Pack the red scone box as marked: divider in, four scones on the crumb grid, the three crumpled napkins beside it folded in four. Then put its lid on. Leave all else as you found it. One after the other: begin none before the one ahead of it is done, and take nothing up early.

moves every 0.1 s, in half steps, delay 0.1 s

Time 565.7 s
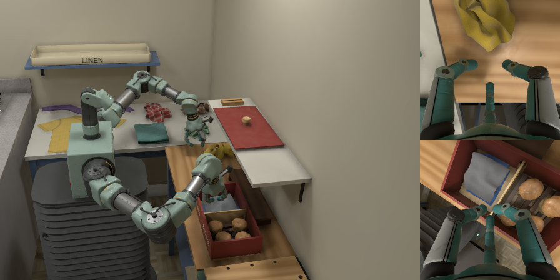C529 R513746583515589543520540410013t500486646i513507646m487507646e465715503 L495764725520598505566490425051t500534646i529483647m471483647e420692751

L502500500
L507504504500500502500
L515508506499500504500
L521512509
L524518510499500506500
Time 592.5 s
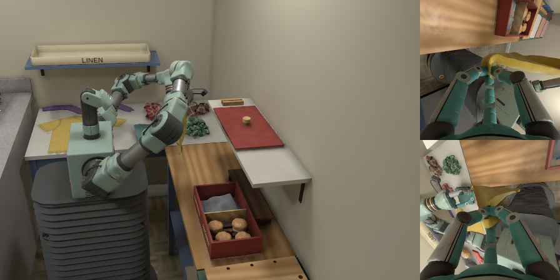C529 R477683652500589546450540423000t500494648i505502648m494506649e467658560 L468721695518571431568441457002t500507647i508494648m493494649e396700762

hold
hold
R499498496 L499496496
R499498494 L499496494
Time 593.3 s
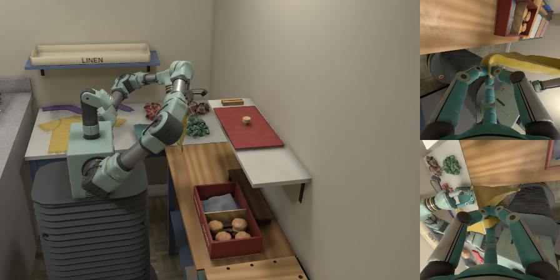C529 R477683651500588547450541423000t500494648i505502648m494506649e467658560 L468721695518571431568441457002t500507647i508494648m493494649e396700762

hold
R497496497496500499500 L497502493498500500500
R497496497492500498500 L499506487498502500500
R497496497487502495500 L498512481496504499500
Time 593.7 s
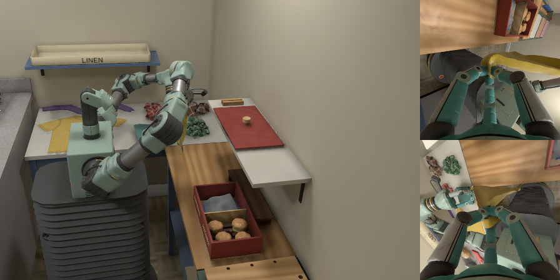C529 R477683651500589546450540423000t500494648i505502648m494506649e467658560 L468721694518570431568441457002t500507647i508494648m493494649e396700762

R498496498483504494500 L497516477494506499500
R498494498479504493500 L496520470491508496500
R498494498475504492500 L497522467491508496500
R497494497474504490500 L500524465489508495500
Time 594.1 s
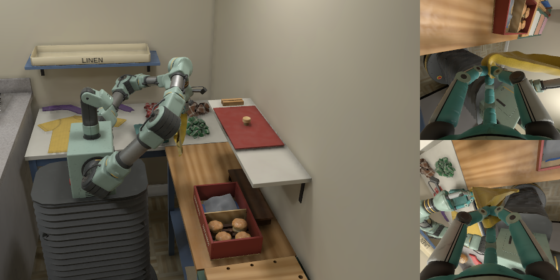C529 R477683651504593536450533420000t500494648i505502648m494507649e462653566 L468724690516567428566438457002t500507647i507494648m493494649e397703762

R497494497474506490500 L500524463491508496500
R497494497474506490500 L500524463491508496500
R497494497474506490500 L501522461491508496500
R497496497474504490500 L501522461489508495500
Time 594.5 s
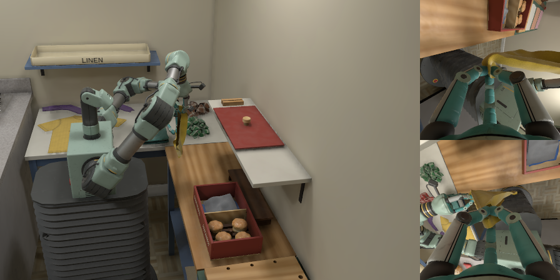C529 R477682651509597523449524417000t500494648i505502648m494507649e458649573 L468728685514563424562435457001t500507647i507494648m493494649e399705763

R497496497473504492500 L501520461489506495500
R498496498473504492500 L503520462491506496500
R498496498473504492500 L503518462491506496500
R498496498476504490500 L502516464491506496500
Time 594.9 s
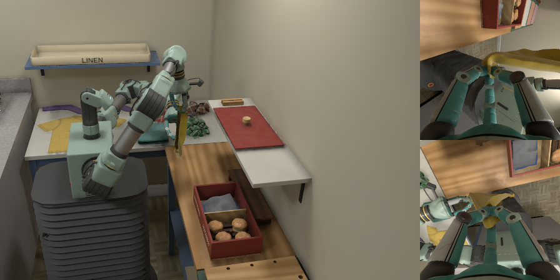C529 R477682650514599506448513415000t500494648i505502648m494507649e451646582 L468732679512558419559431459001t500507647i507494648m493494649e402708762

R497496495479504491500 L501514467491506496500e517506496
R497496495483504492500 L500512473e513502497
R497496495489502495500 L501506478497504497500
L501502486
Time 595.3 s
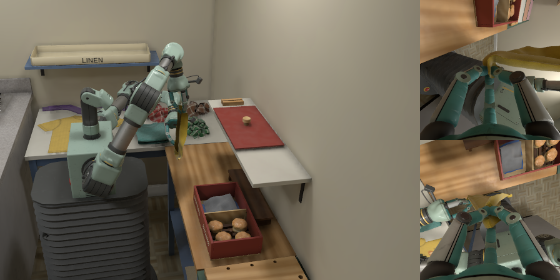C529 R477682650519598493446504416000t500494648i505502648m494507649e446644589 L469735673510553416556427461001t500507647i507494648m493494649e405709762

hold
R498498498498500500500
hold
hold
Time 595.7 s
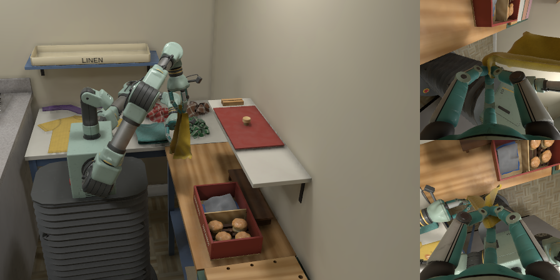C529 R477682650520597490446502416000t500494648i505502648m494507649e444644591 L469736672510553416555427460001t500507647i507494648m493494649e406709761

hold
hold
Lt500484490i479514484m522514483
Lt500497495i493506492m508506491
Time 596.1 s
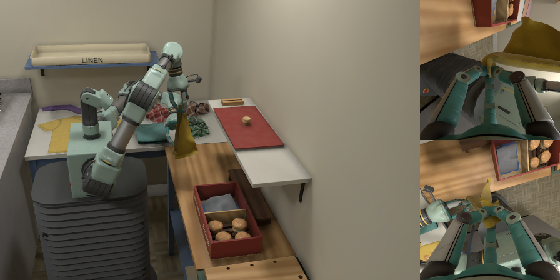C529 R477682650520597489446502416000t500494648i505502648m494507649e444644591 L469736672510553416555427461001t500507647i507494648m493494649e406709761

Lt500512499i509497498m492497497
Lt500517500i515493499m486493498
Lt500518501i516492500m483491500
Lt500510501i510494501m489494501
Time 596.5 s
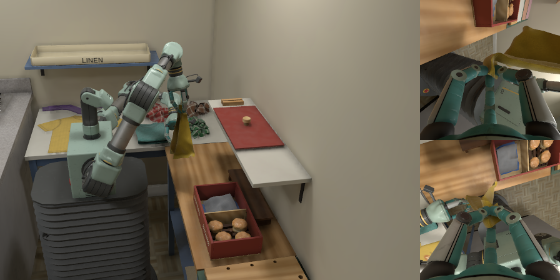C529 R477682650520597489446502416000t500494648i505502648m494507649e444644591 L469736672510553416555427461014t500517646i513492645m488493645e406709761

Lt500503500i504498501m496498501
hold
Lt500497499i497502499m503502499
Lt500493498i492505497m507504497
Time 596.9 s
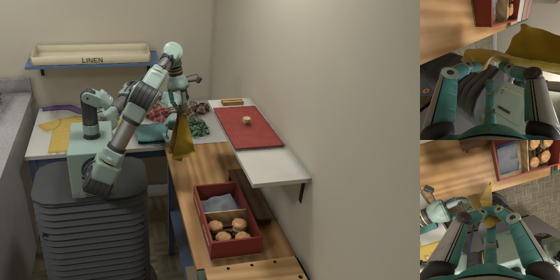C529 R477682650520597489446502416000t500494648i505502648m494507649e444644591 L469736672510553416555427461036t500526646i523487647m478487646e406709761

Lt500500501i499500500m500500501
Lt500502501i502499501m498499501
L498498502498500500500
L496498507494500499500
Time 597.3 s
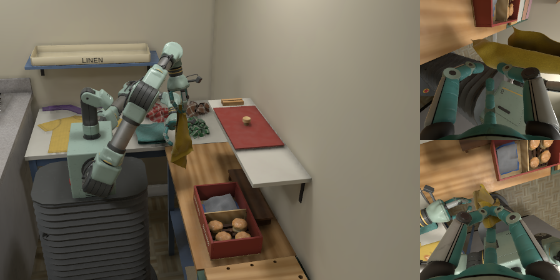C529 R477682650520597489446502416000t500494648i505502648m494507649e444644591 L469736672510553416555427461032t500525647i520488646m479488646e406709761

L494496517490502498500
L492496527486502499500
L490496535482504498500
L491496541480504497500
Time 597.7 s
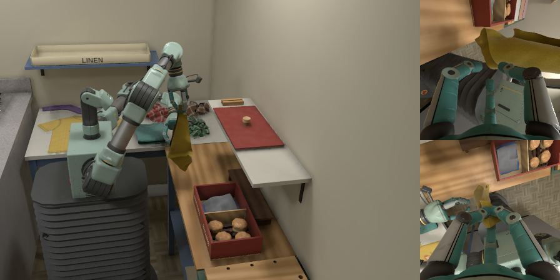C529 R477682650520597489446502416000t500494648i505502648m494507649e444644591 L468735675510547413554424465034t500526647i522488647m478488646e402713763

L490496545478506497500
L490496545476506499500
L490496545476506499500
L490498545476506499500
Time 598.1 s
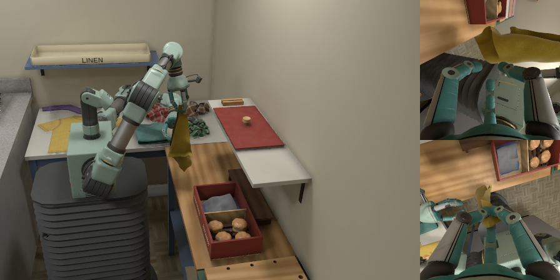C529 R477682650520597489446502416000t500494648i505502648m494507649e444644591 L467735683507535407553419474034t500526647i522488647m478488646e397718765

L490496545478506497500
L491496541480506497500
L492496533482504498500
L495498523486504499500
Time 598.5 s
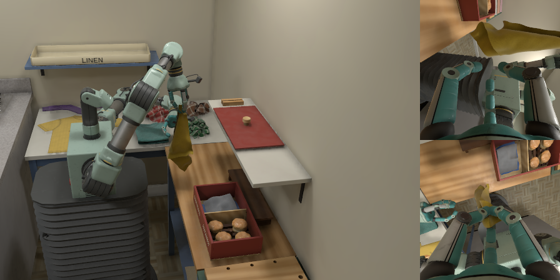C529 R477682650520597489446502416000t500494648i505502648m494507649e444644591 L466734691505522403551416483034t500526647i522488647m478488646e394721765

L495498513
hold
hold
L498496498500500500500
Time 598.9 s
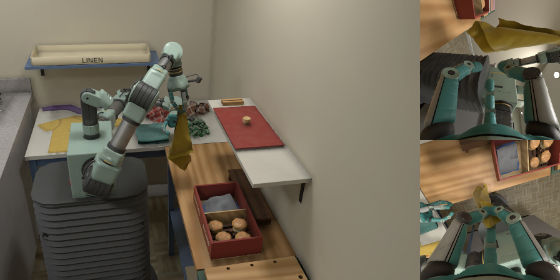C529 R477682650520597489446502416000t500494648i505502648m494507649e444644591 L465734694503517402550415487034t500526647i522488647m478488646e394722765

hold
hold
L498498498
hold
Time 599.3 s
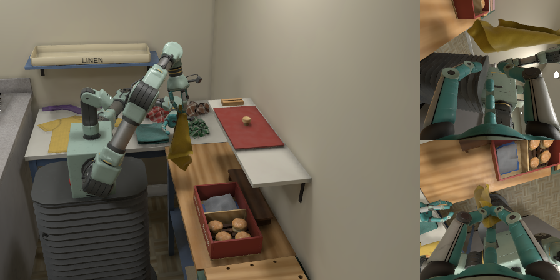C529 R477682650520597489446502416000t500494648i505502648m494507649e444644591 L465734694503517402550415487034t500526647i522488647m478488646e394722765

hold
hold
hold
hold
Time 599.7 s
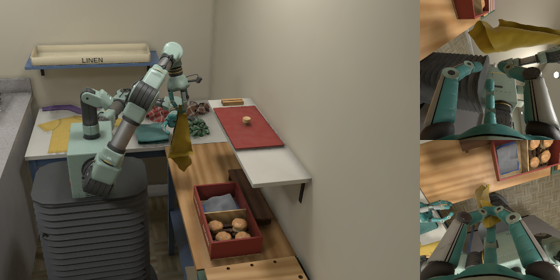C529 R477682650520597489446502416000t500494648i505502648m494507649e444644591 L465734694503517402550415487034t500526647i522488647m478488646e394722765

hold
hold
hold
hold
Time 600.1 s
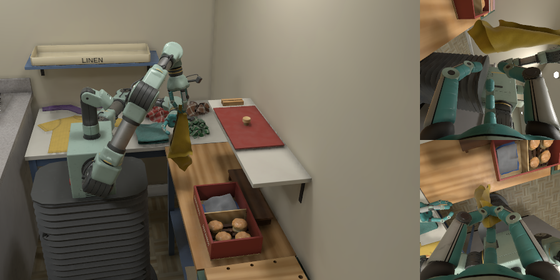C529 R477682650520597489446502416000t500494648i505502648m494507649e444644591 L465734694503517402550415487034t500526647i522488647m478488646e394722765

hold
hold
hold
hold
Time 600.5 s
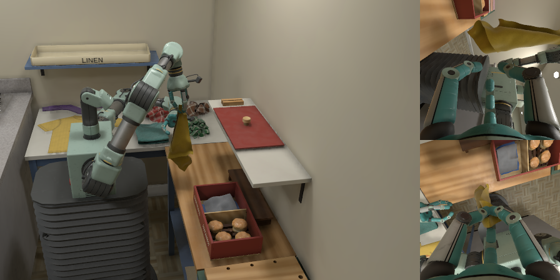C529 R477682650520597489446502416000t500494648i505502648m494507649e444644591 L465734694503517402550415487034t500526647i522488647m478488646e394722765

hold
hold
hold
hold
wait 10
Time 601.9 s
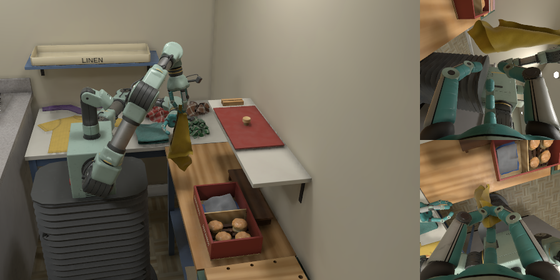C529 R477682650520597489446502416000t500494648i505502648m494507649e444644591 L465734694503517402550415487034t500526647i522488647m478488646e394722765

hold
hold
hold
hold
hold
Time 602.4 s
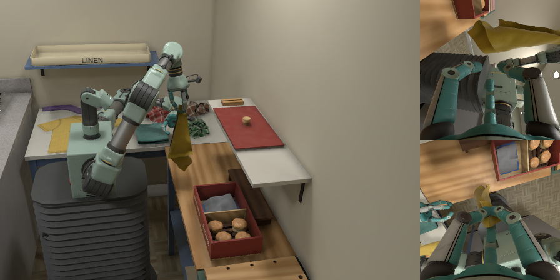C529 R477682650520597489446502416000t500494648i505502648m494507649e444644591 L465734694503517402550415487034t500526647i522488647m478488646e394722765

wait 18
R498500498502506500500
R498500498504514499500 L499498496
R498500498508522500500 L501498496500498500500
R499500496510528500500 L503500495
R499502496512536501500 L503500495500496500500
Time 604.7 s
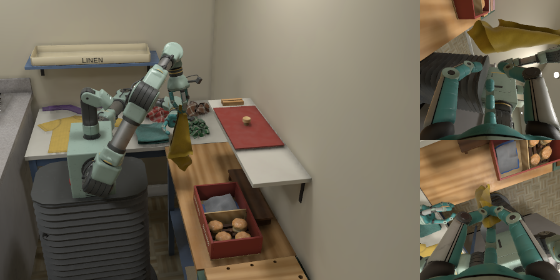C529 R477682650519598490439504421000t500494648i505502648m494507649e445644591 L465734694504517402550415487034t500526647i522488647m478488646e394722765

R500502498512540501500 L503500495
R500502498512542501500 L503498495
R498502498512542501500 L503498497500498500500
R498504498513544499500 L503498495500496500500
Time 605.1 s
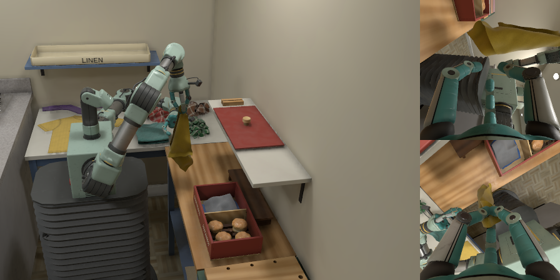C529 R478683650517598493423509437000t500494648i505502648m494507649e447645589 L466735693505517402551415488034t500526647i522488647m478488646e394722765

R498504498513544499500 L503500495
R498504498513544499500 L503500495500496500500
R498502498512542501500 L503500497
R500502498512542501500 L503500495500496500500
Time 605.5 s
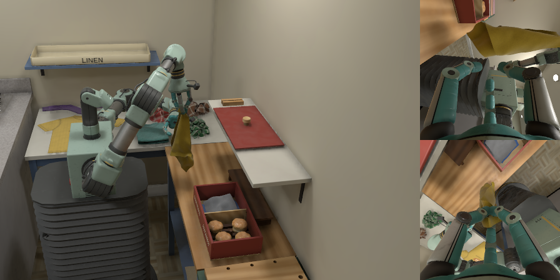C529 R478683650516599496410513457000t500494648i505502648m494507649e448645588 L467735693507517402551415489034t500526647i522488647m478488646e394723765

R500502498512542501500 L503500495
R499504496512544503500 L503500495
R499504496512544503500 L503500495502498500500
R498502498511544505500 L503498495502496500500
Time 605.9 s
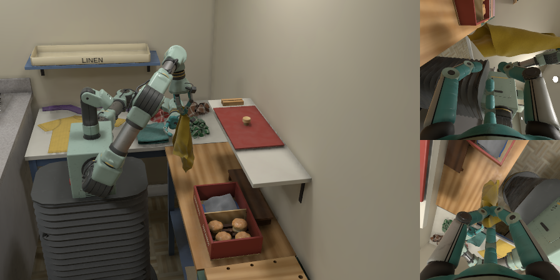C529 R478684650515599499403514482000t500494648i505502648m494507649e449646586 L468736692509517402551415490034t500526647i522488647m478488646e394723765

R498502498511544505500 L503498495
R498502498511544505500e505502497 L503498497500496498500
R500504498512542503500 L505500497
R500502498512542503500 L503500495500496500500
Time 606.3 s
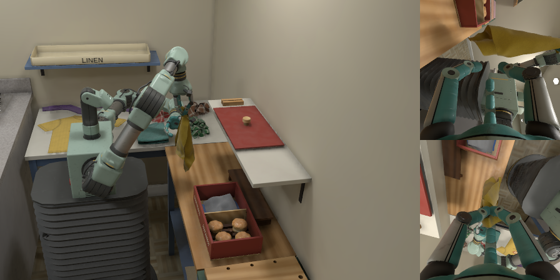C529 R478685651512599502401512513000t500494648i505502648m494506649e450646584 L469736692511518402551415490034t500526647i522488647m478488646e394723765

R500502498511542505500 L503500495
R498502498511544505500 L503500495500496500500
R498504498509544504500 L503500495
R498504498509544504500 L503500495
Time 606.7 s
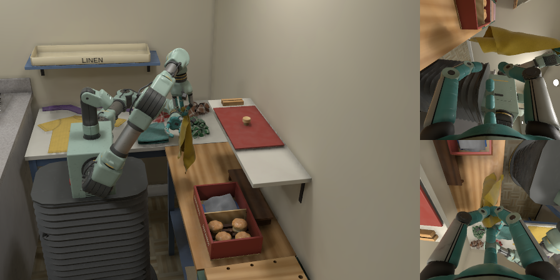C529 R478686651511599506408508538000t500494648i505503648m494506649e452646582 L470737692513518402552415491034t500526647i522488647m478488646e394723765

R498502498509544506500 L503498495500498500500
R498502498511544507500 L503500495500496500500
R498502498509542506500 L503500495
R500504498509542506500 L503500495500496500500
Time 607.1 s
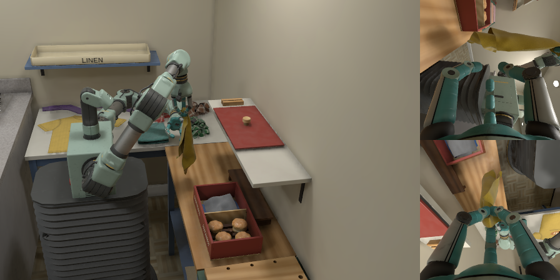C529 R478687651509599508419503559000t500494648i505503648m494506649e452647581 L471737691514517402552415492034t500526647i522488647m478488646e394723765

R498502498508542508500 L503500497
R500502498508544508500 L505500495500496500500
R501502496508544508500
R501504496508544508500 L503498495
